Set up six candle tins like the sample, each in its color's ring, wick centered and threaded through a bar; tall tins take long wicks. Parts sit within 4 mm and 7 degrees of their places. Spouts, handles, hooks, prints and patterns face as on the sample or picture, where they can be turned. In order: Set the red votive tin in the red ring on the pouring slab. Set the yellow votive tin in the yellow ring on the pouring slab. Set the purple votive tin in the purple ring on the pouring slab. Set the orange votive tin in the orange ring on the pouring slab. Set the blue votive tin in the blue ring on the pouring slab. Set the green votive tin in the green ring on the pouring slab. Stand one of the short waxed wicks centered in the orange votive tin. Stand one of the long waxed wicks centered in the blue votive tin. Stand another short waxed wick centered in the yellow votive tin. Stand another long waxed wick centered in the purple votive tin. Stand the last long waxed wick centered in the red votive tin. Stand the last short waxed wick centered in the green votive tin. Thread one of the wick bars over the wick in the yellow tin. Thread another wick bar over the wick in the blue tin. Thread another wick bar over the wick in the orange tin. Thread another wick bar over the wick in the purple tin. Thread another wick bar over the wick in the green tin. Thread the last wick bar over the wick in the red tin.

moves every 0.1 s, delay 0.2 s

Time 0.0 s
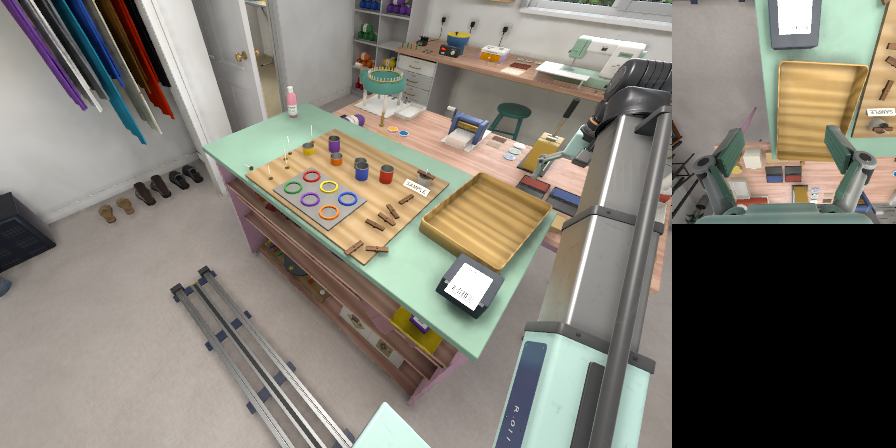C547 R631597371500600500428500569096e619551351

hold
B500502500
B500509500
B500518500
B500528500
B500537500
B500545500
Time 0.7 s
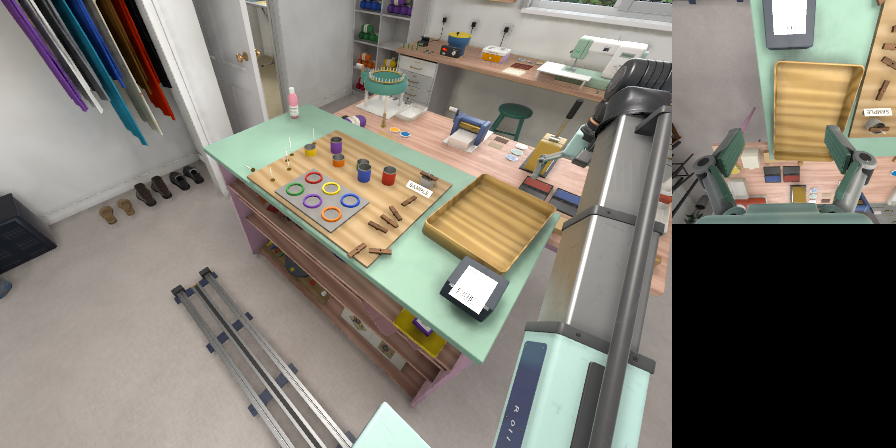C547 R628599373500600500427500568096e619552352

B501551500
B501557501
B500562501
B500566500
B500569500
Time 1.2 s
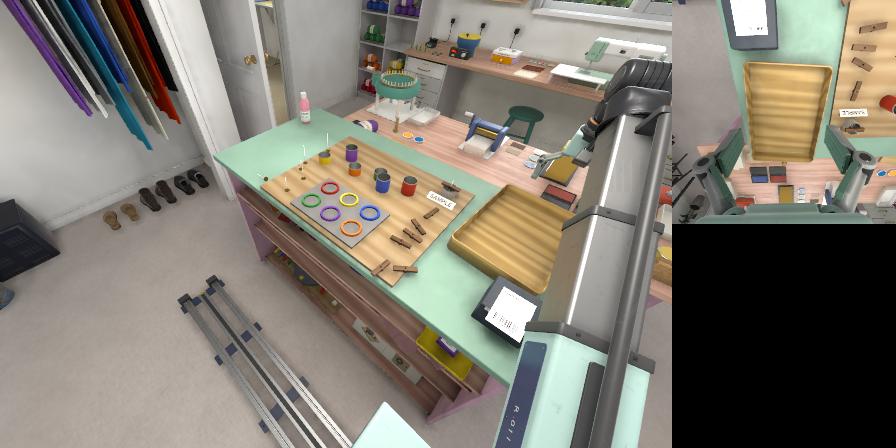C548 R631600375500600500427500568096e622553353

B501571500
B501571501
B500569500
B500567500
B501564500
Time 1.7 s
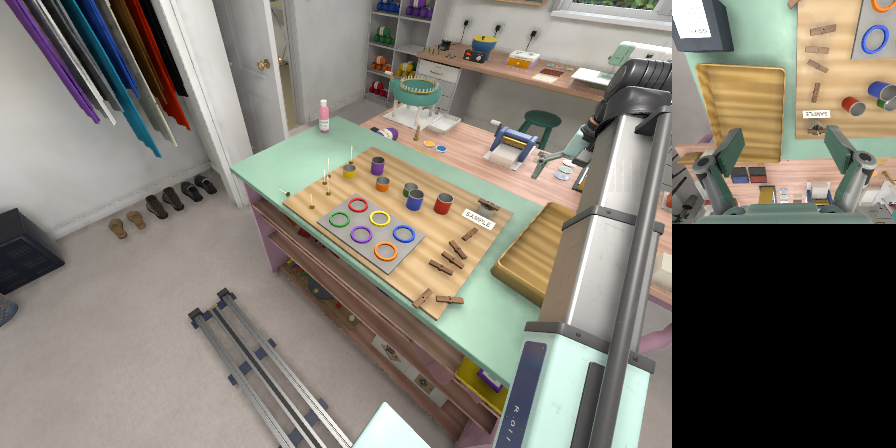C547 R628599375500600500427500568096e620553352

B501560501
B500554501
B500548500
B501540500
B500532500
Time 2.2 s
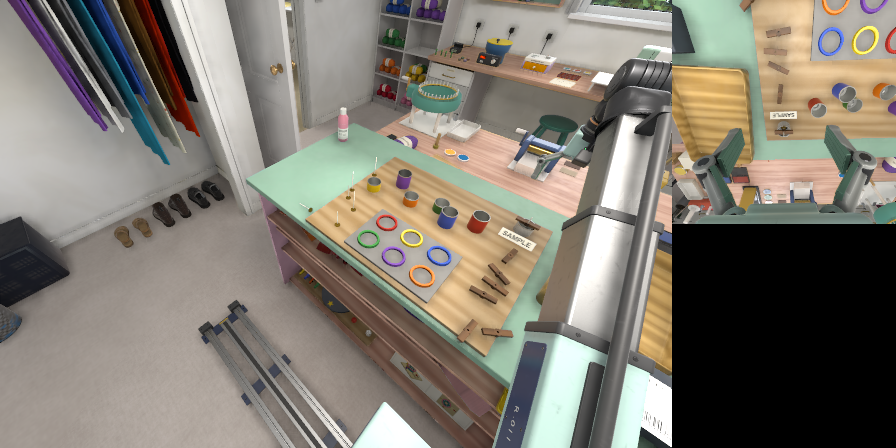C547 R629601370500600500428500569096e620555349

B500523500
B501514500
hold
hold
hold
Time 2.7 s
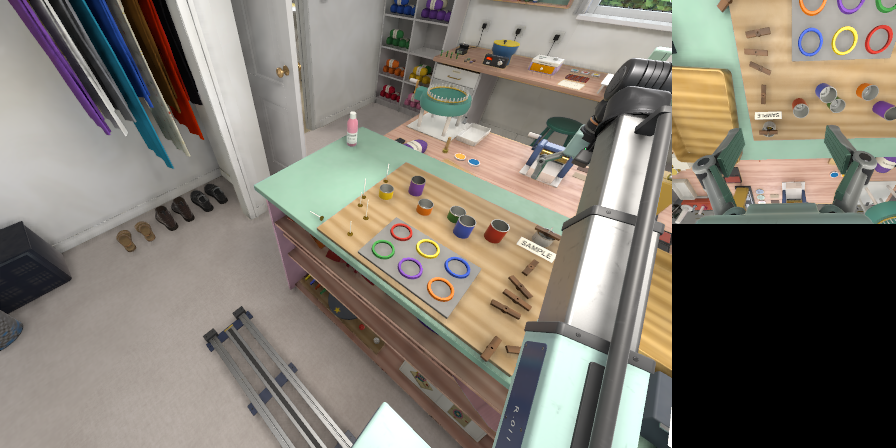C548 R632601371500600500427500569096e622554351

hold
hold
hold
hold
R500501501500500500479
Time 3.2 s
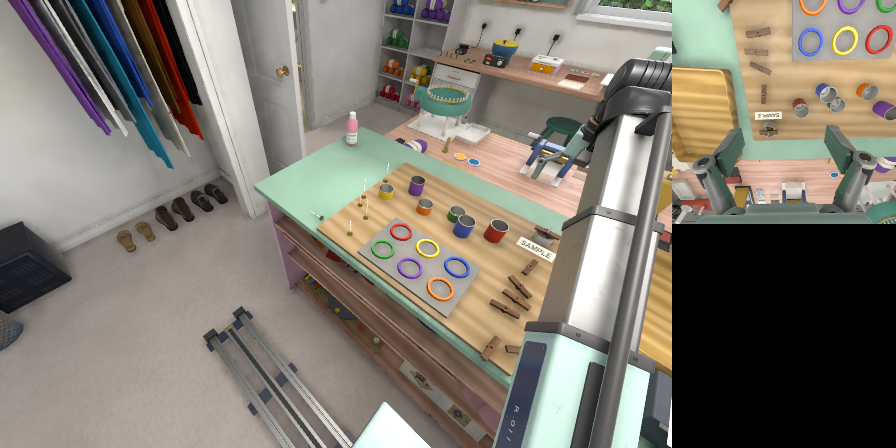C548 R632600371500600500427500569096e621554351

R501508504
R502517509
R503532517
R504545525
R505555530
R506561533
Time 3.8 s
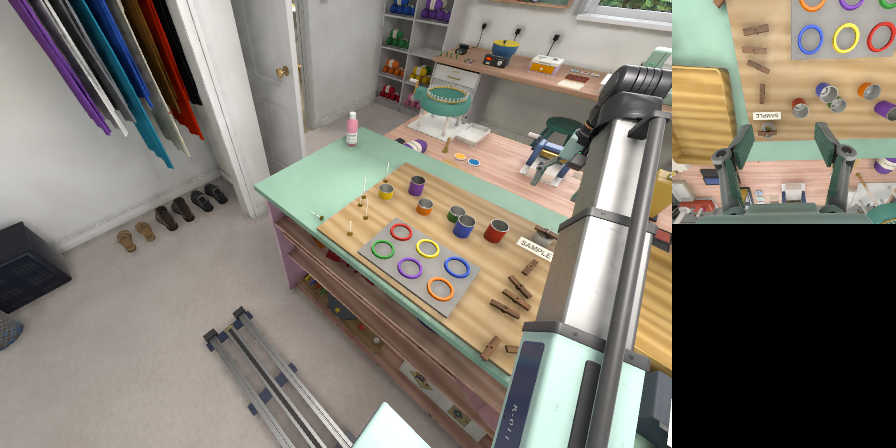C548 R633605373500600500427500569075e622558353

R506563534
R506564534
R505565534
R505566532
R505562527
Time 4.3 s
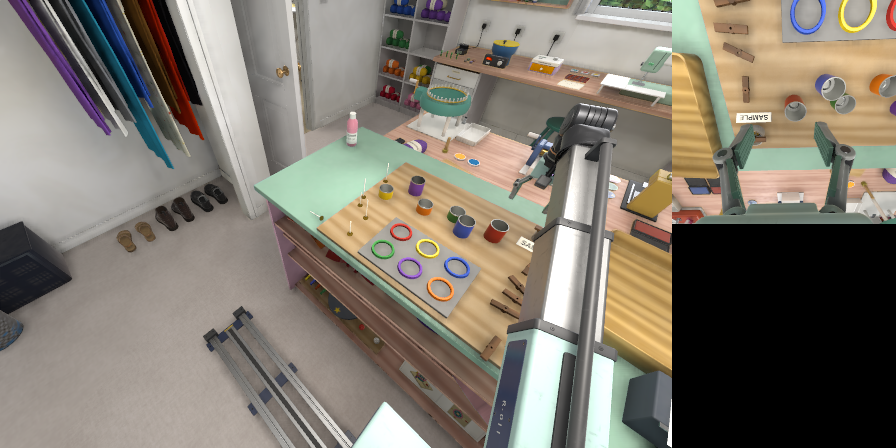C548 R635628386500600500427500569075e624578365

R504556521
R503545514
R501533507
R500520503
R500510501
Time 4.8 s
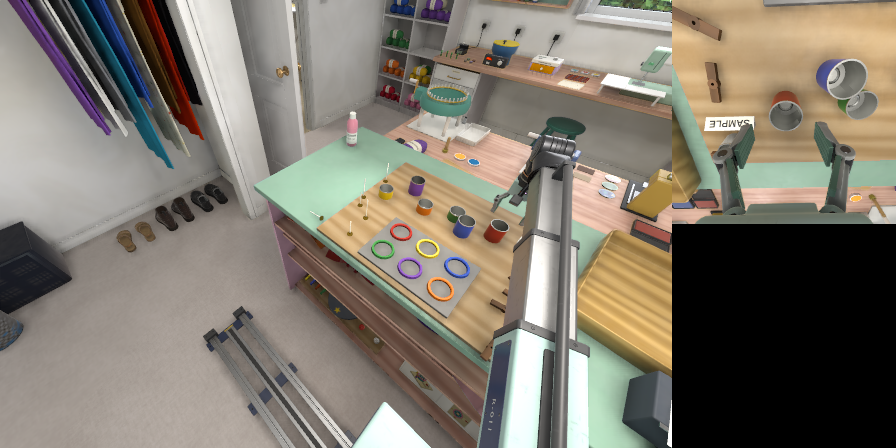C548 R636651396500600500427500569075e626598374

hold
hold
hold
hold
R500507500
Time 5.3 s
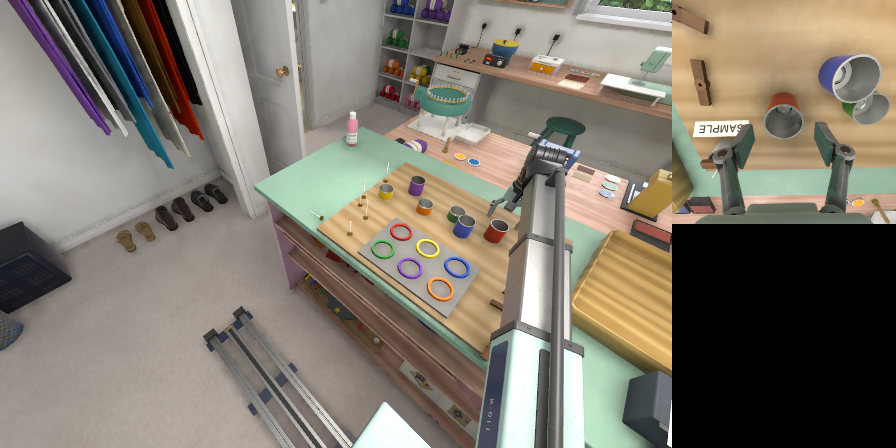C548 R637656397500600500427500569075e626602375

R500513500
R500521499
R500524499
R500522499
R500516500
R500510500
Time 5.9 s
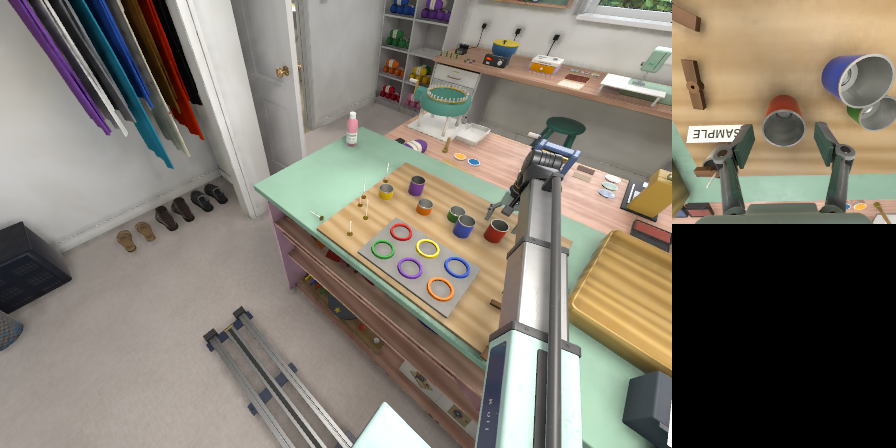C548 R637661397500600500427500569075e626607374

hold
R500502500
R500501500500500500475
R500500500
hold
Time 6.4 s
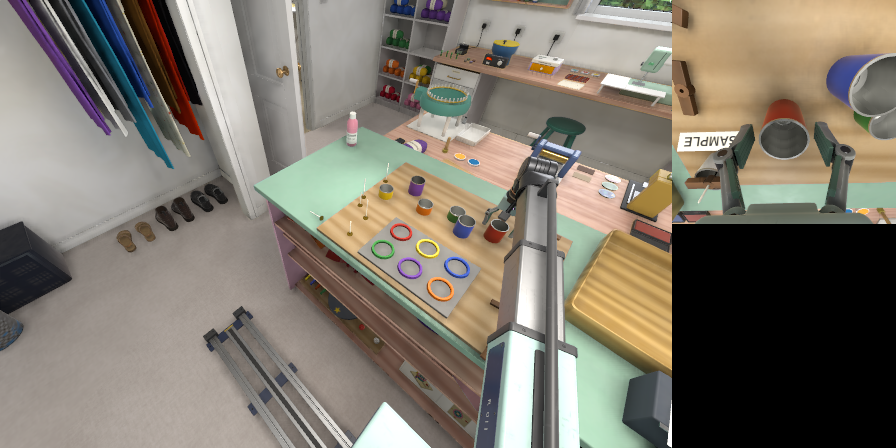C548 R637666397500600500427500569075e626611374

hold
hold
hold
hold
hold
hold
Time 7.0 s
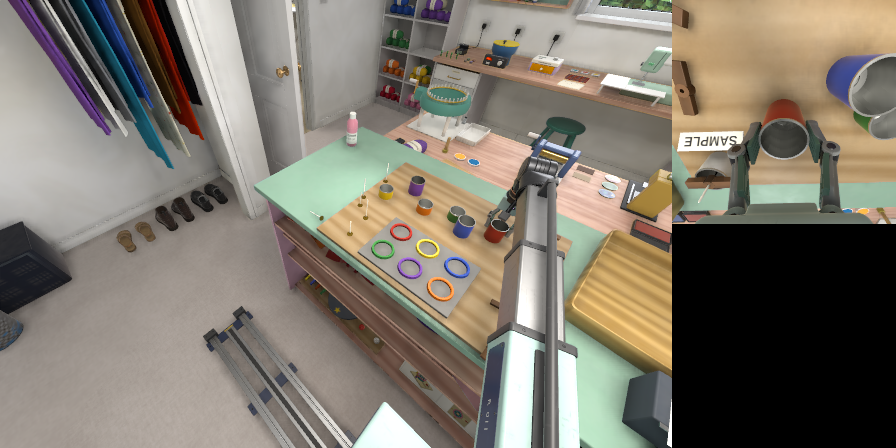C548 R637665397500600500427500569055e626611374

R500500500500500500494
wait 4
R500491500
R498480500
R493463501
R484451501
R469448502
R454453502
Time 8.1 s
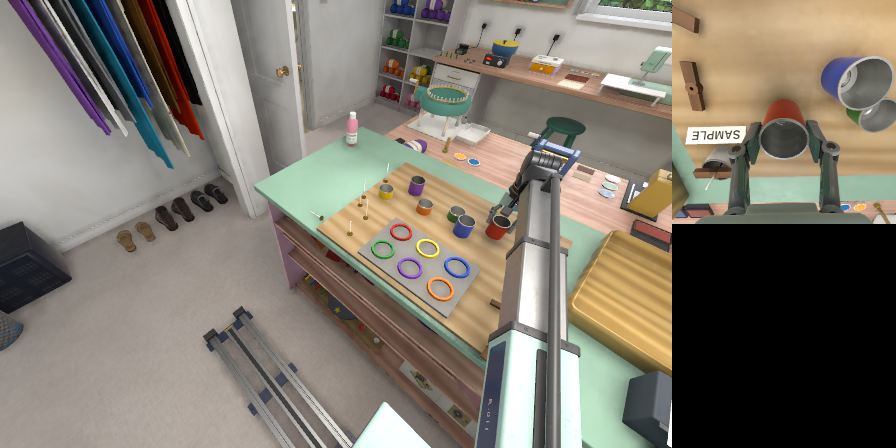C548 R636659397500600500427500569055e625606374

R441467502
R433481502
R428494502
R426502503
R425506503
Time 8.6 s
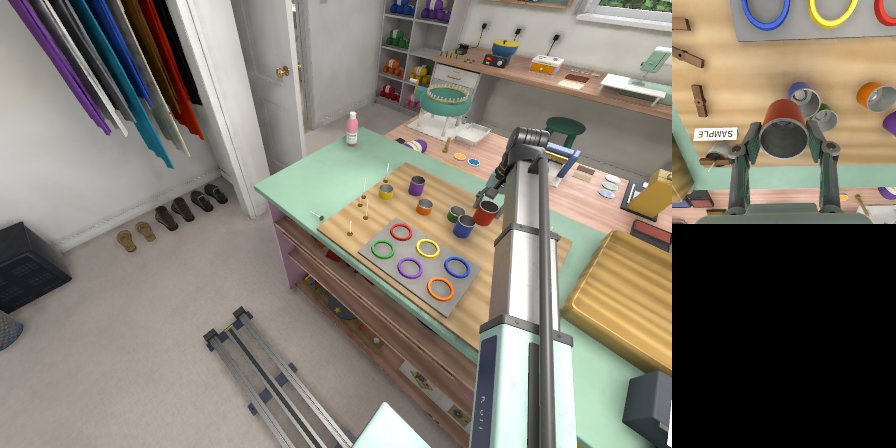C548 R616644397500600500427500569055e610592375

R425509503
R425510503
R425511503
R426512502
R427515502
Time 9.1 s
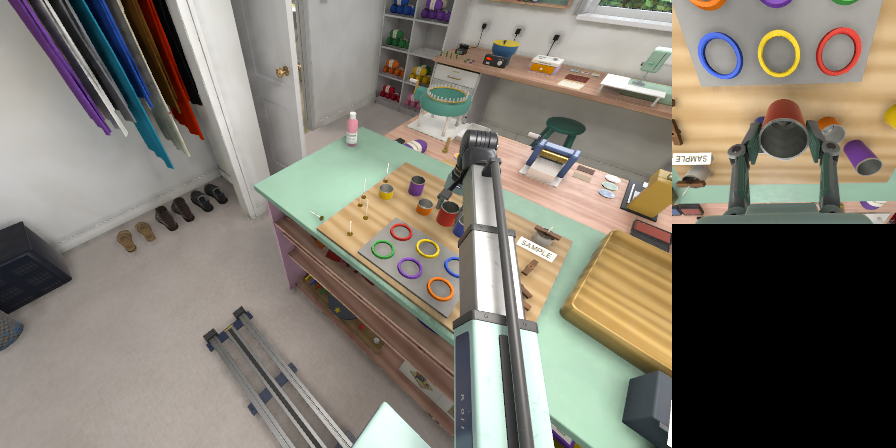C548 R587647399500600500427500569055e584594375

R434519502
R443523502
R461524501
R477523501
R490517500
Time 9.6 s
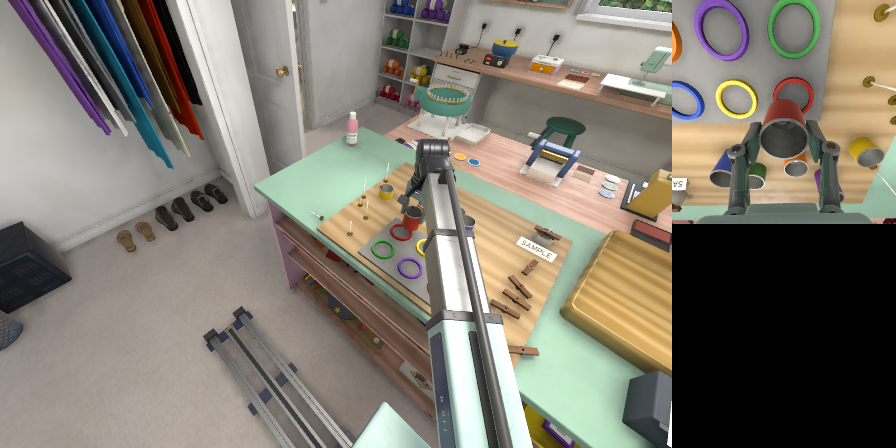C548 R561654399500600500427500569055e561600375

hold
hold
hold
hold
R500503500
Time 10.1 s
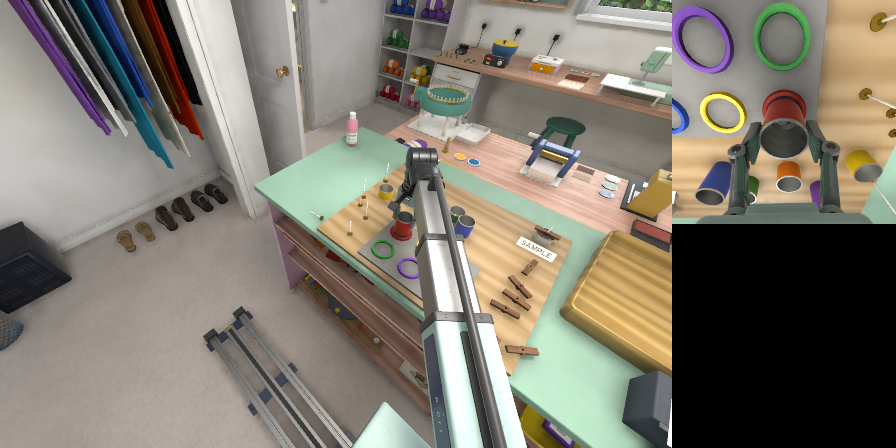C548 R557659399500600500427500569055e556605375

R500506500
R500509500
R500509500
R500508500
R500507500
hold
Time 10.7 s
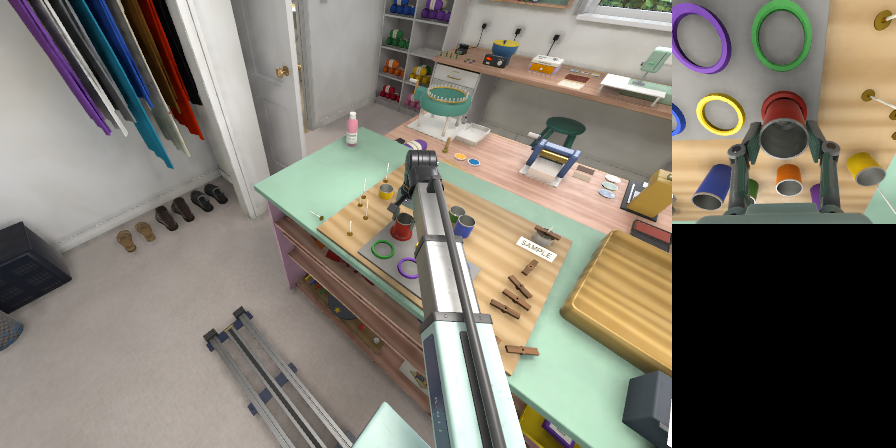C548 R557661399500600500427500569055e556607375

R500503500500500500520
hold
hold
hold
hold
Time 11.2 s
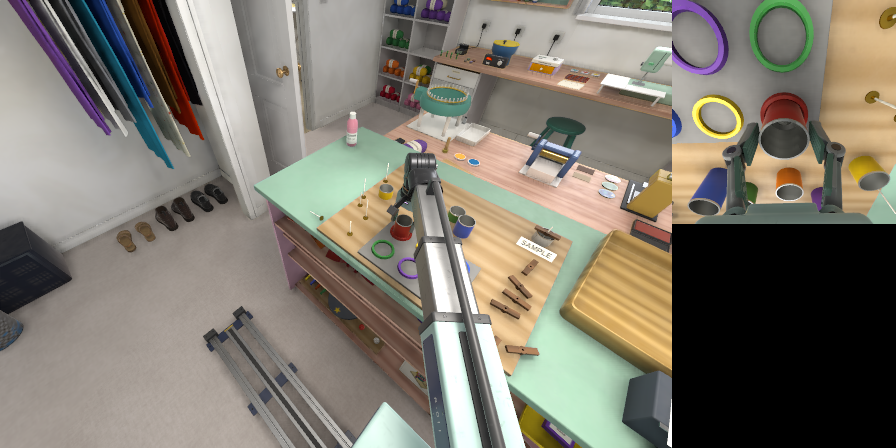C548 R557663399500600500427500569072e556609375

hold
R500492500
R500483502
R499469508
R498460517
R496464533
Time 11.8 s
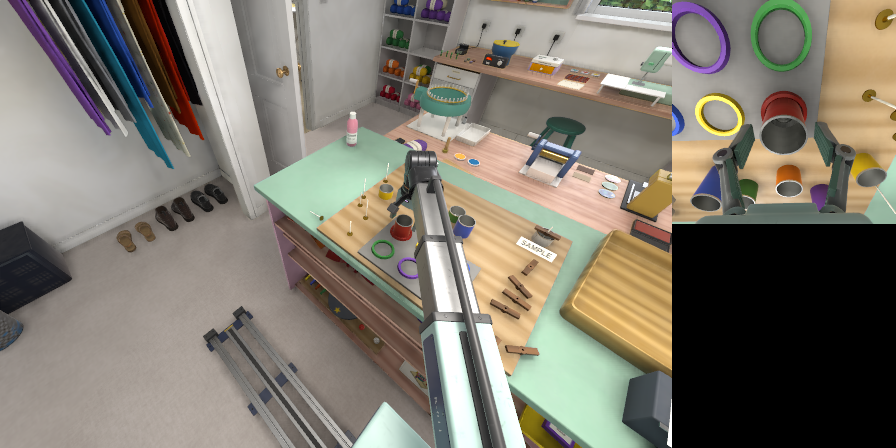C548 R557660400500600500427500569075e556607375

R494475548
R492491559
R492503565
R491512566
R491518566
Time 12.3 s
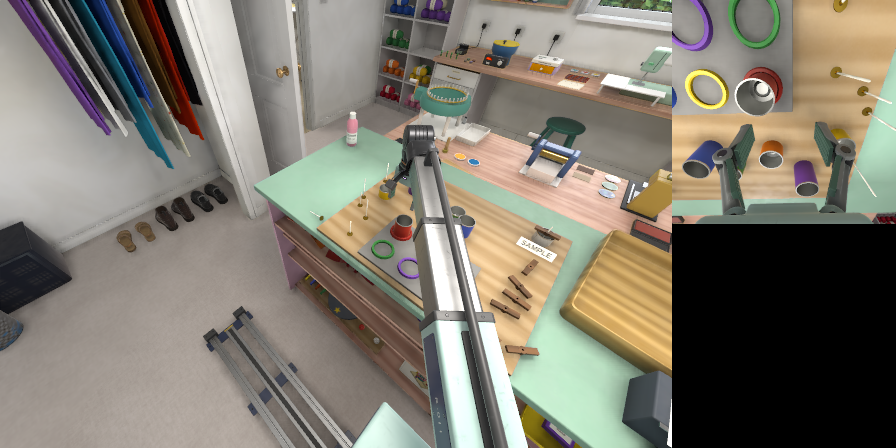C548 R555650415500600500427500569075e555597388

R491521565
R492522564
R493522558
R494522550
R495521535
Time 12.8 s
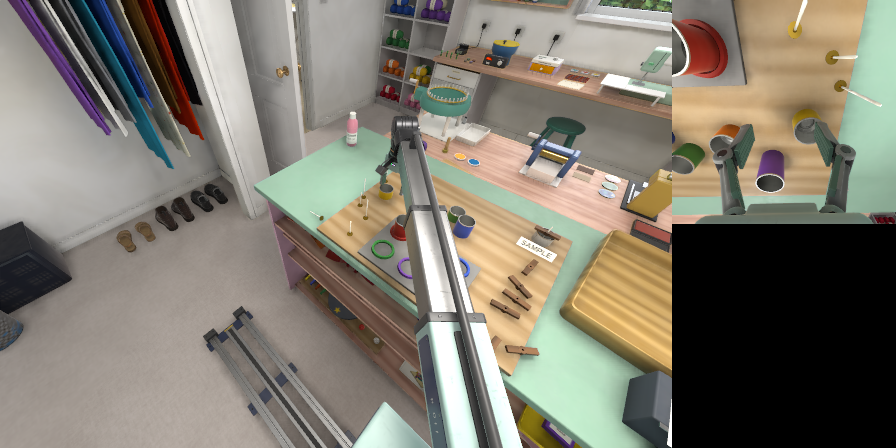C548 R552657440500600500427500569075e552602413

R497518520
R499513509
R500507503
hold
hold
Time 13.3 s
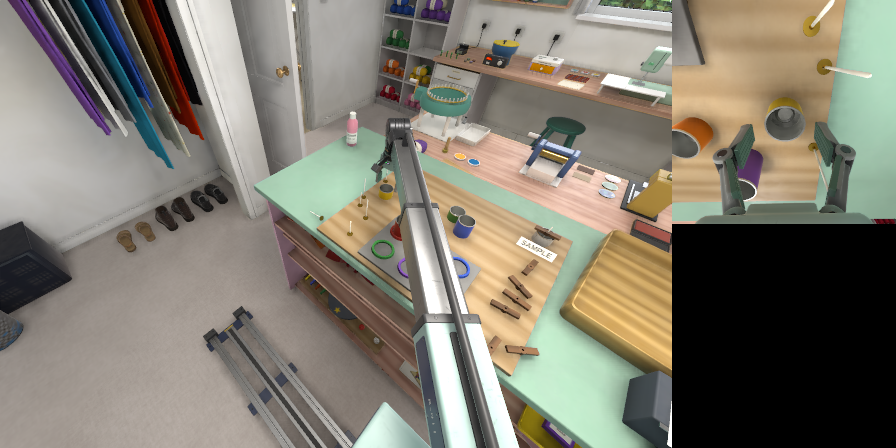C548 R550664451500600500427500569075e550609427

hold
R500505500
R499510500
R499516500
R500518500
R500517500
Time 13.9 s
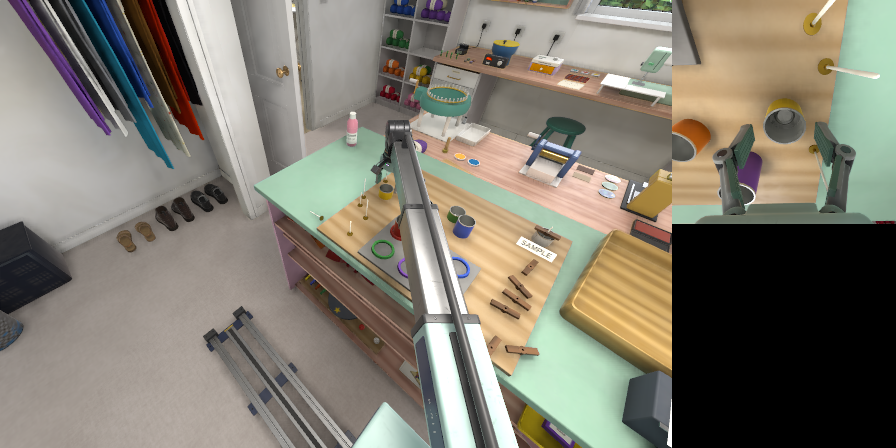C548 R550666452500600500427500569075e550610427

R500513500
R500508500
hold
hold
R500501500500500500475
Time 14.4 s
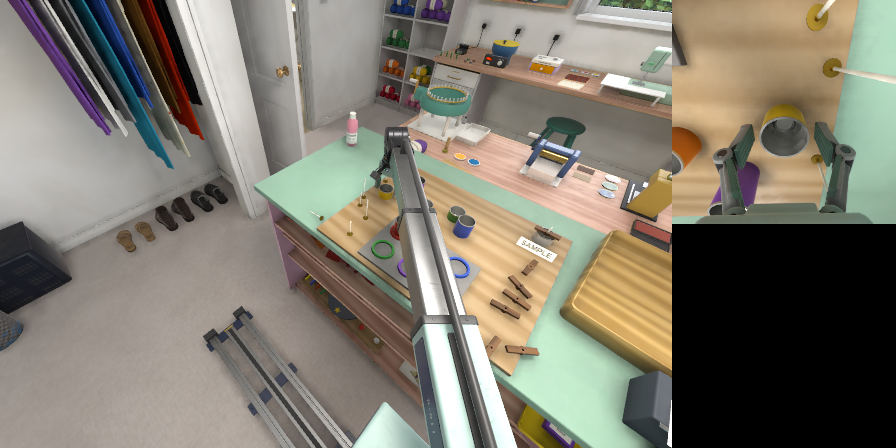C548 R550671452500600500427500569075e550615427

hold
R500500500
hold
hold
hold
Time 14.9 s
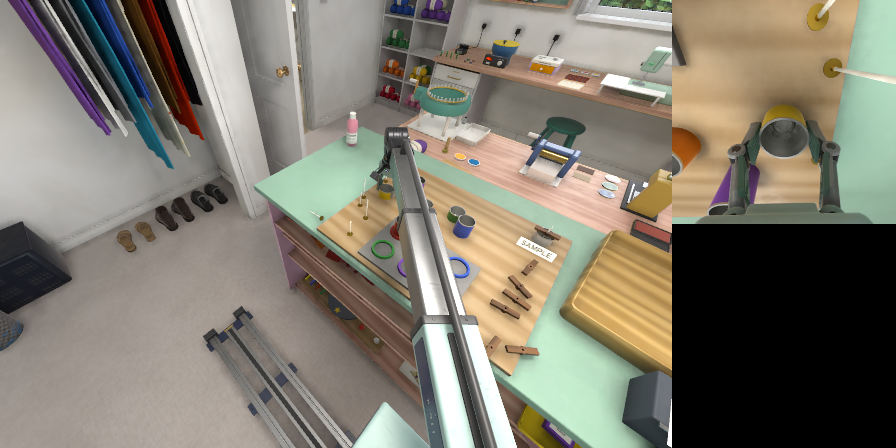C548 R550671452500600500427500569055e550616427

R500500500500500500494
hold
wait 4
R501492497
R503484492
R508475478
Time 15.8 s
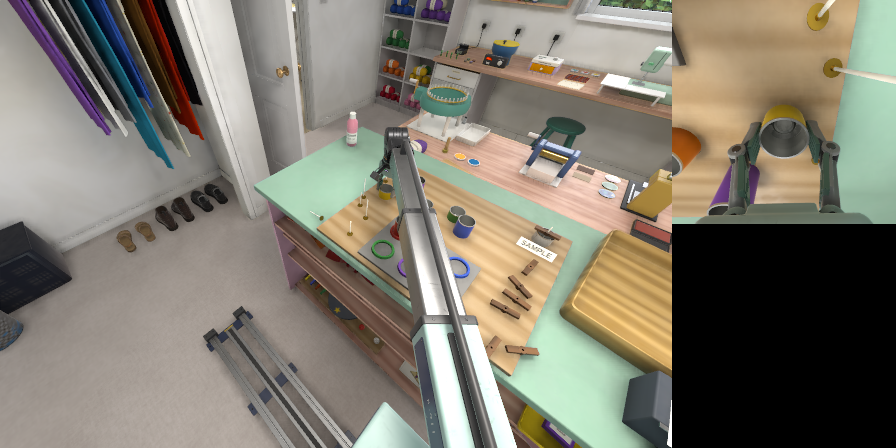C548 R550671452500600500427500569055e550616427

R513471464
R518470451
R521470443
R522471439
R523473438
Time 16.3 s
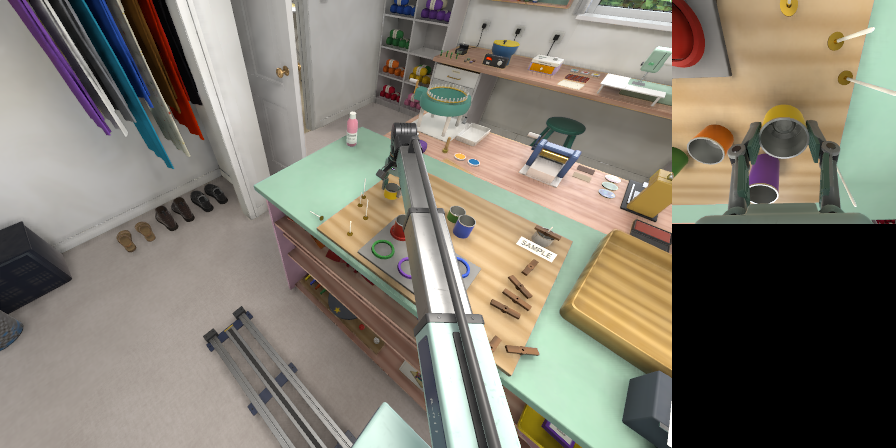C548 R554662440500600500427500569055e553608418

R523473437
R523475436
R523477436
R523481435
R524487434
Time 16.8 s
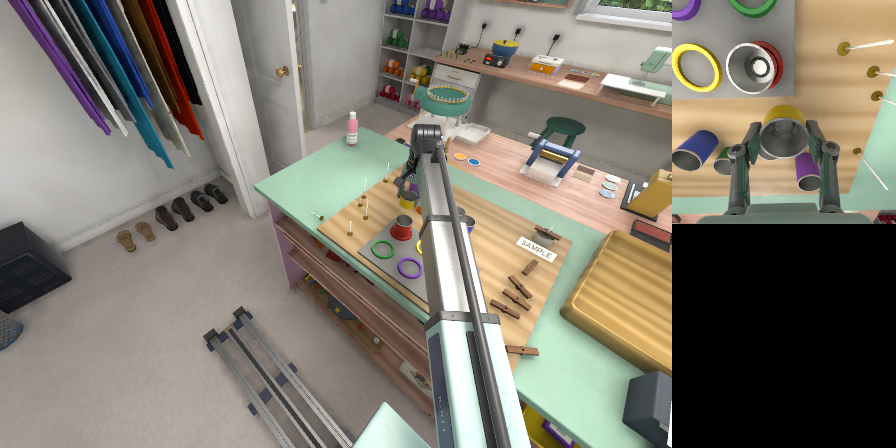C548 R563651416500600500427500569055e561599394

R525495434
R523509437
R521524443
R515537458
R510544472
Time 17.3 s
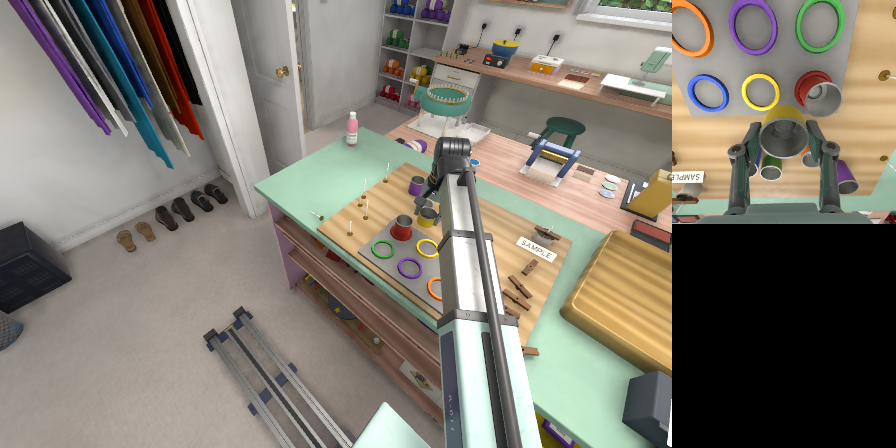C548 R573649391500600500427500569055e569596369

R505540485
R502532493
R501519497
hold
hold
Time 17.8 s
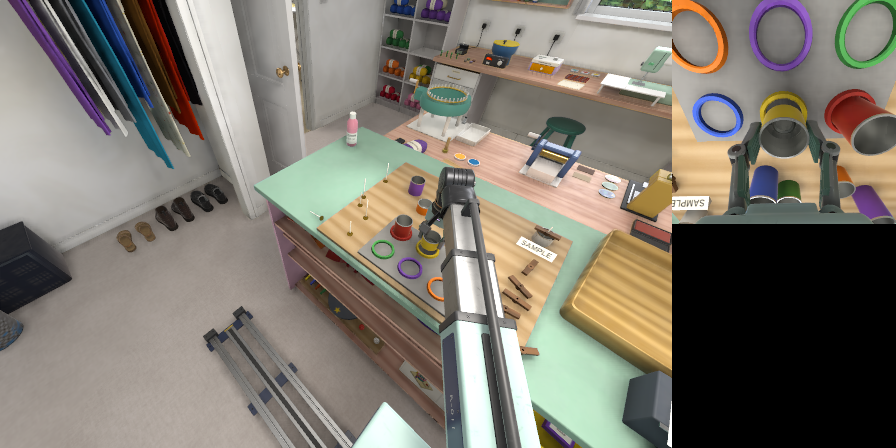C548 R576663382500600500427500569055e572608357

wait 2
R500503501
R500506501
R500509500
R500510500
R500509500
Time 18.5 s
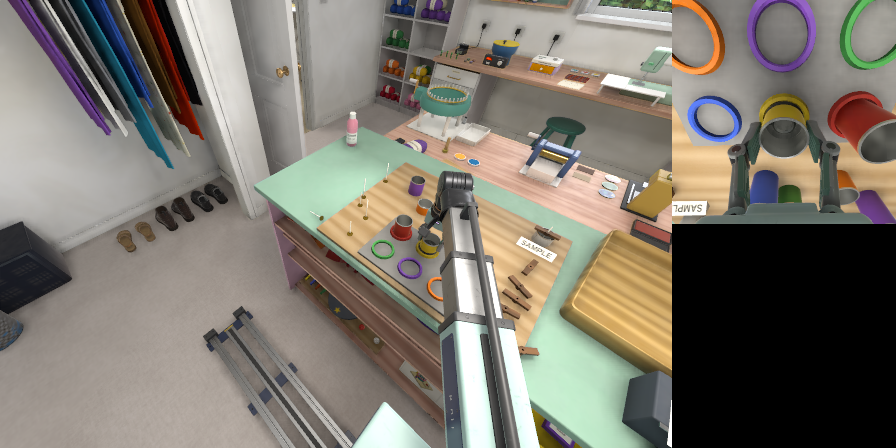C548 R576665382500600500427500569055e572611357

R500507500
hold
R500503500500500500520
hold
hold
